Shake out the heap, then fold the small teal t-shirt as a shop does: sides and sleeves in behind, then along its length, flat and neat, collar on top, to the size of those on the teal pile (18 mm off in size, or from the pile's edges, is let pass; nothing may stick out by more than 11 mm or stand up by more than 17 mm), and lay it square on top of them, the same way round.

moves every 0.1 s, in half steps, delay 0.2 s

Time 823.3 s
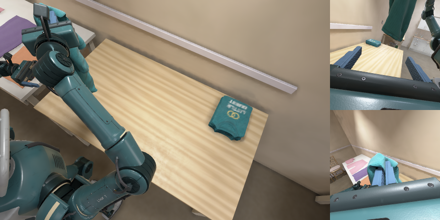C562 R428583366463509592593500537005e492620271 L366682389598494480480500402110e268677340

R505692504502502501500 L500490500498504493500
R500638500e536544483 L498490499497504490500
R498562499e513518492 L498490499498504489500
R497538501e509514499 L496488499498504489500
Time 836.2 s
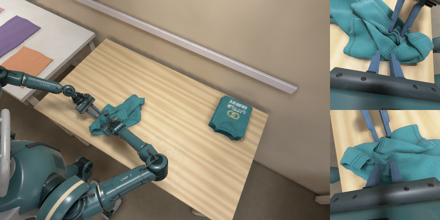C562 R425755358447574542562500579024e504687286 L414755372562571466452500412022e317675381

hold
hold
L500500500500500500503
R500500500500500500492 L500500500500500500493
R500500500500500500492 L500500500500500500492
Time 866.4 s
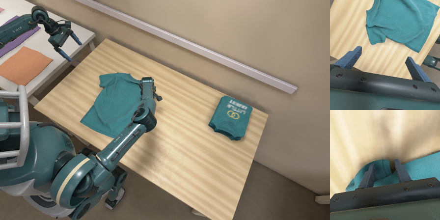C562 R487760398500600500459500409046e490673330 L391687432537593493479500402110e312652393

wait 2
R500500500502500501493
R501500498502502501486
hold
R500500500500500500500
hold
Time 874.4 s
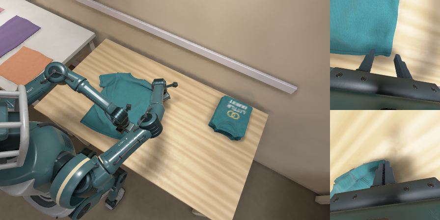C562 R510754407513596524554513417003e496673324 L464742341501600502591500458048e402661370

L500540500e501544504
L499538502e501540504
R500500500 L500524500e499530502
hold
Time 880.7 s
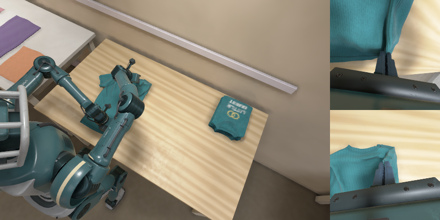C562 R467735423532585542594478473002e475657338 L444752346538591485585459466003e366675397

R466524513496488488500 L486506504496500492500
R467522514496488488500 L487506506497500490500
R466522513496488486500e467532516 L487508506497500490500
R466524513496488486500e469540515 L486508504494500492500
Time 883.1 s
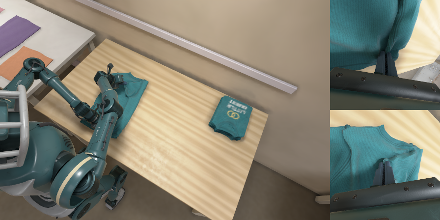C562 R445755431543580542588452503002e451682345 L435757349553582479576443469003e349683400

hold
R500500500 L500500500
hold
R500500500500500500511 L499500502500500500511
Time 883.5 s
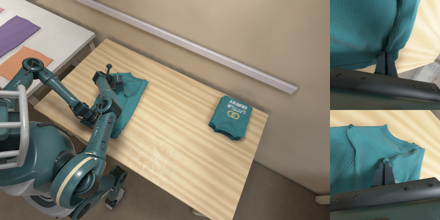C562 R443755432543580542588452503002e449683345 L435756349553582479576443469003e348683400

R500498500 L497496501
R500498500500500500517 L497494501500500500518
R500496500 L495492502
R500496500500500500504 L492490504
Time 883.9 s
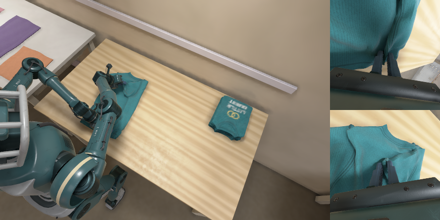C562 R443755432543580542588452503021e450683346 L434756349553582479576443469022e348682400

R498492499 L490488503
R495488496 L490486503
R494480494 L490480503499500502500
R494476492 L490476503501500503503
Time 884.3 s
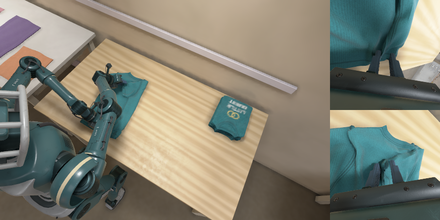C562 R443753431543580542588452503025e450681346 L432753350553582479576443469022e345681401

R493474489 L490476503501500503500e495474502
R493474489 L488476504501500503500e493472502
R493476489e518486498 L488476504501500503500e492472499
R494474487501498503534 L487474508502502505535
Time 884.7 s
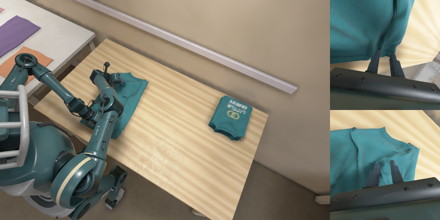C562 R441748429543580542588452503025e453676346 L430748351552583480577444469025e344675401

R509462474504492508500 L471460528509510510500
R525444460505484515500 L455446550517520512500
R532436452504482518500 L445440559521526514500
R531434449503482520500 L444438563521528514500e440424483
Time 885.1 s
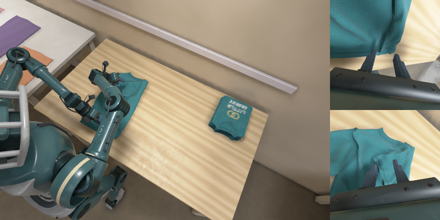C562 R443740424535581547590457507048e467669342 L424739357546587482578451460052e338663401

R529438449501482522500 L446438564521528514500
R531438447499482521500 L446438564523526512500
R531438447497482520500 L446438564524526511500
R531436447497482520500 L445436565525526509500
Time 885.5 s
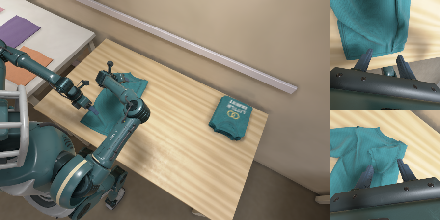C562 R449726412517584551594470519059e488658330 L412726370535593489571466439060e325651397

R530438445495482521500 L447436566525524509500
R530438445493482521500 L449436567525524507500
R530436445491482518500e546482429 L449436567526524505500
R531438443490482518500 L449436567524522504500
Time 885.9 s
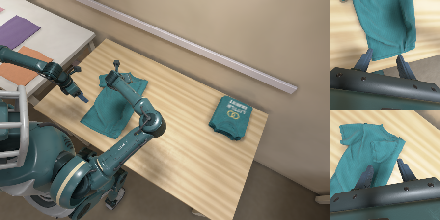C562 R456712401497587550594485531059e502654314 L401712383528596500560482422060e312647391

R531436443488482517500 L449436567525522502500e447496469
R529440447486484516500 L452438564525520502500
R516462466490490509500 L470462538515512501500
L488488515
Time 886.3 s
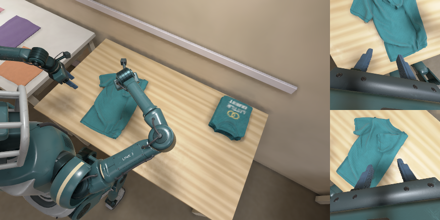C562 R462698389482589542590498543059e509652301 L390698397528595513547498411060e300647385

R502500501499498502500
hold
R500500500500500500500
hold
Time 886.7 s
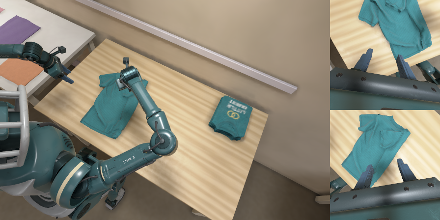C562 R463696388479589541589501545059e510652300 L388697399528595514545500411060e298647384

hold
R472518494494510498488 L506518519497486503490
R445536489491520495500 L511536536494472504500
R431544486489522494500 L510544544492466504500
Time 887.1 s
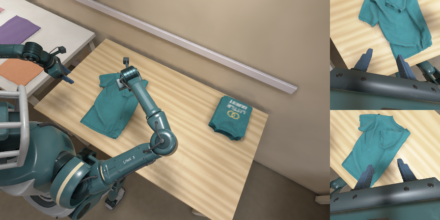C562 R461698387481590540591501542056e509652301 L389698400527595514548499413058e300647385

R431542486489522496500 L510542544490464503500
R431542484489524496500 L510542544492464506500
R431542484489524496500 L511542542492466506500
R429542484488522498500e453488555 L511542542492466504500
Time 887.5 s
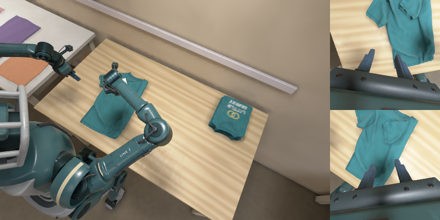C562 R446707384490593534596500527047e503649311 L391707410520597514569496428050e307647389

R429544484488522498500 L510542544492464504500
R429542484488522498500 L510542544492464504500
R429544484487522500500 L511542542492464504500e537506515
R429542484487524500500 L511542542492464504500e541506515
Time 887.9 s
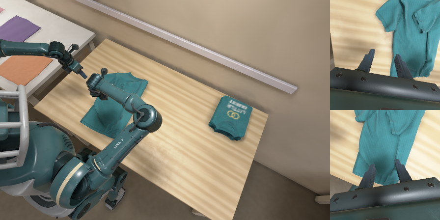C562 R431716380497596526599500510047e492647323 L393716419513598512586495449050e315649393

R429542484487524500500 L513540543492466504500
R428542483489522500500 L511540540492466504500
R428542483489522502500 L511542542494466504500
R428542483489522502500 L511542542494464504500
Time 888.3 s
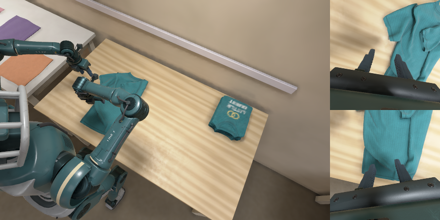C562 R416725376501599517600500493047e479650333 L396725428508599508596495473050e324651397

R429542484489522502500 L513542543492464504500
R428542483489522502500 L513542543493464502500
R426542482488522504500 L513542541495466502500
R428540483488522504500 L511540540494466504500
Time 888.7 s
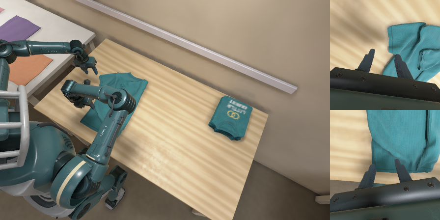C562 R401735373502600508597500476047e465656341 L398735437503600504600497500050e334657400

R433540485490520505500 L510540538494468504500
R457538491494512504500 L507538524496480501500
R484534497497504501500 L503534510500492500500
R500532500 L501532503
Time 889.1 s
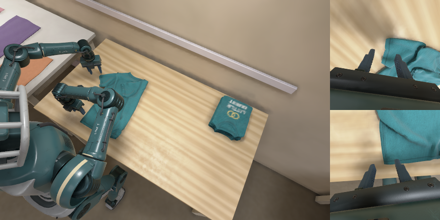C562 R388742370500600500593500464047e456662345 L400742444500600500598500521050e342663401

R502532501 L500532500
R500532500 L500532500
R500530500 L500530500
R500520500 L500520500
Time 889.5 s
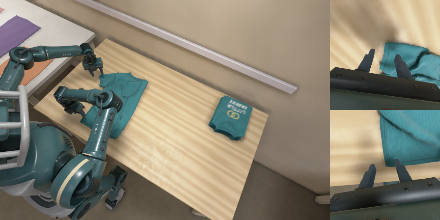C562 R387750369500600499593500463047e453668346 L400750444500600500597500522050e345668401

hold
R500500500
hold
hold
R500510500 L499508502
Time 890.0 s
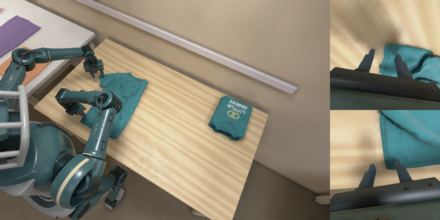C562 R387753369500600499593500463047e453669346 L400753444500600501598500522050e345669401

R501518498 L499518504
R501524496 L498524506
R501522498 L500522506
R499518497 L501518504
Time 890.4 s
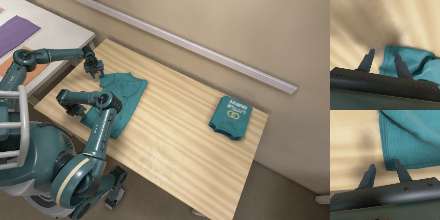C562 R388756369500600500593500463047e452671346 L400756445500600501598500522050e346672401

R500514500 L500514500
R500512500 L500510500
R500510500 L500510500
R500506500
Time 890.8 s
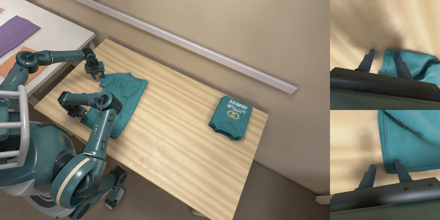C562 R387759369500600499593500463047e452673346 L400759446500600501598500522050e347674401

hold
hold
R503500499500500500494 L503504499499500502493
R507500498500500500487 L506504500499500502486
R509500499 L508504501
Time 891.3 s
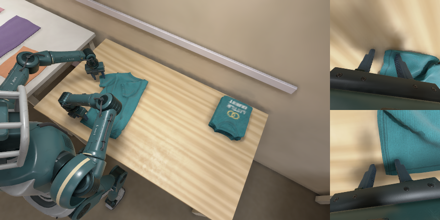C562 R387760369500600499593500463047e452673346 L400759446500600501598499522050e348674401

R509500499500500500491 L506504502498500499488
R508500496 L506504502
R508502496500500500493 L506504500499500502493
R507502498 L508504501
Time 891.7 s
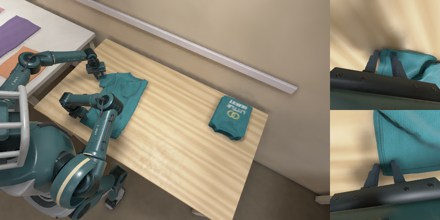C562 R389760368500600500593500463027e453673346 L402759446501600500598499522029e349675401

R507500498500500500490 L506504500500500500490
R508500496500500500490 L508504501500500500490
R508500496500500500494 L508504503499500502493
R510500497500500500495 L510504501500500500494
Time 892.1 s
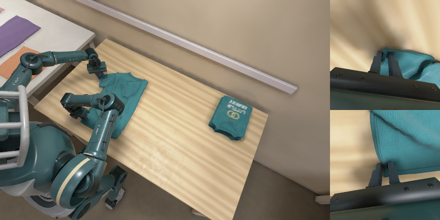C562 R391760367500600500593500463010e455672346 L403759446501600500598499522012e351675400

R509502499 L510504501
R504502499
hold
hold
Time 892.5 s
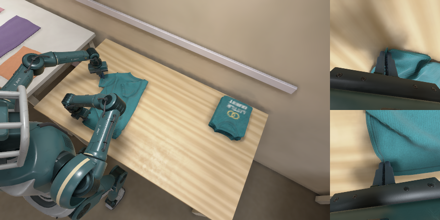C562 R392760367500600500593500463003e456672345 L405759447501600501598499522004e353676400

R502500501
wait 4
R498498499 L499500504502504501500
R497494497 L494494511503508499500
R495492496 L491490514505510498500
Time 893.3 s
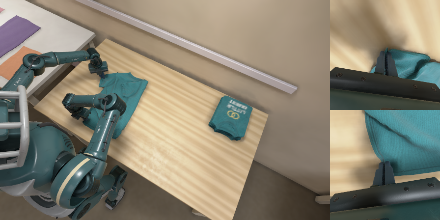C562 R392760367500600500593500463003e456672345 L405759447500600501598499521004e353676400

R495492496 L489488513506510496500
R495492496 L491488514505512498500
R495492496 L491486514505512498500
R497492497 L491486514507510498500
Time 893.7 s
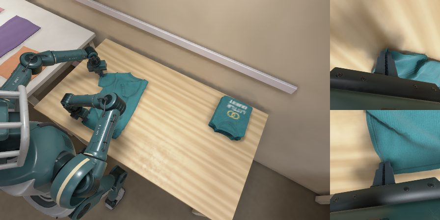C562 R392758366500600500593500463003e456671345 L403757450503600504599497513004e350674401

R497494497 L492488512505508498500
R499496497 L495494507503506499500
hold
hold
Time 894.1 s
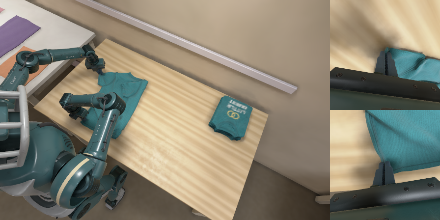C562 R391757365500600500593500463003e456670345 L401755452504600508600495507004e347673401

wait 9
R503494499502500505500e502500501 L511478493508508496500e487472500
R507490498504500512500e532500492 L522454486517514493500
R511486498505500515500e542498489 L528440482520516492500
R511486498506500513500e540496489 L528446480519516494500
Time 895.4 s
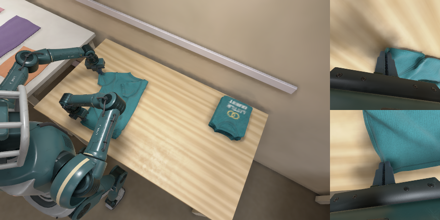C562 R391756365498600501593502463003e459670345 L403751452506599511600493502004e345667401

R511486498504500512500 L533456484517516495500
R513490494504500512500 L538468484514516496500
R515494495504500512500 L543476481513518498500
R517492495504500512500 L544474484513518498500
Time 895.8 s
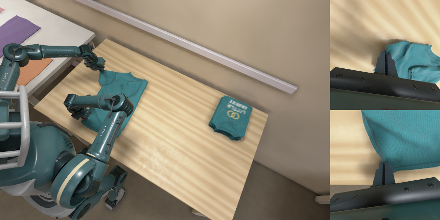C562 R394753364488599504592513464003e468669342 L410741448512596524599490490004e342660400

R517492495504500512500 L542474483513518498500
R515492495504500512500 L542476483515518501500e521478495
R515496495505500510500 L541484485514516503500e530478494
R515500495505500510500 L540494484511514504500
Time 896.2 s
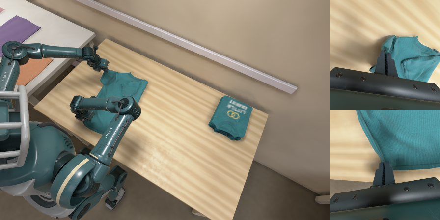C562 R397751363480598507591521464003e474669339 L418736445516594530597490477004e345658400

R515502495505500510500 L540500484511512504500
R515500495505500510500 L540500482511510504500
R515500495504500512500 L542500483513512507500
R515500495504500512500 L542500483513512507500
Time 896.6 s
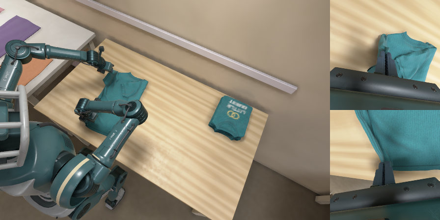C562 R400751362471595511588531465003e483670335 L428734441518591538594496465004e353654398

R515500495505500510500 L540502484513512507500
R515502495505500510500 L540502484513512507500
R515506493504500512500 L542512483512512508500e539516491
R517508493502500511500 L545522482512512508500e543530492
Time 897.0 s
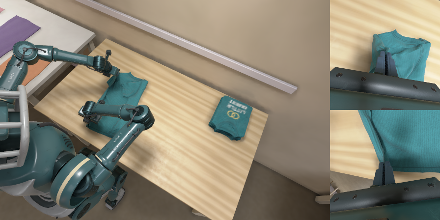C562 R403750361464592515585539466003e490672330 L436734437517588545590505457004e362654396

R515510495505500510500 L545528482512512508500e546530489
R515510495505500510500 L545528482512512508500
R517510493504500512500 L545528482513512511500
R517510493504500512500 L545530482513512511500
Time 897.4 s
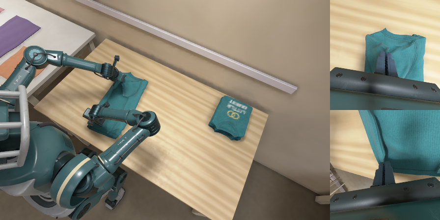C562 R406752359456588517582547467002e496675324 L446739434516585551585514450004e372660394

R515512493503500510500 L540534484511512512500
R515512495504500508500 L533540486507512511500
R513512494502500507500 L530544487505512510500
R513512494502500505500e506506489 L529540489505510510500e530552481
